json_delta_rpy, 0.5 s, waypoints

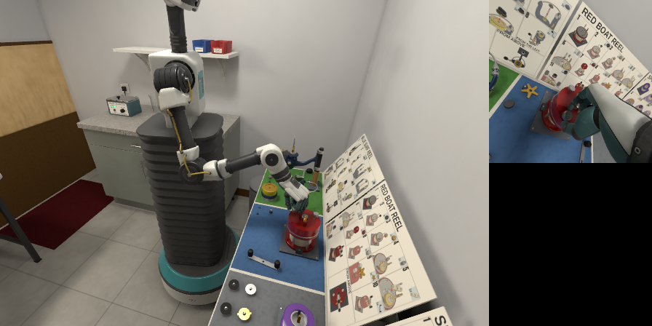R 482 -351 137, -1 -1 -100, 93 -37 0, 13, tips 15 27 124, 15 67 126, 6 42 71, -10 40 61, -22 40 55. Base. Camera 334 -1015 712, -6 86 -51, 100 8 2

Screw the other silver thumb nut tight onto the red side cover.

{"arm": {"position": {"x": 0.3, "y": -0.6, "z": 0.3}, "rotation": {"roll": 0.4, "pitch": -0.3, "yaw": 58.6}, "thumb": {"thumb_x": 0.4, "thumb_y": -0.1, "thumb_z": 0.0}, "index": {"index_x": 0.0, "index_y": -1.1, "index_z": 0.0}, "middle": {"middle_x": 0.3, "middle_y": 0.6, "middle_z": 3.3}, "ring": {"ring_x": 0.0, "ring_y": 0.1, "ring_z": 3.9}, "little": {"little_x": 0.5, "little_y": -0.8, "little_z": 3.9}}}
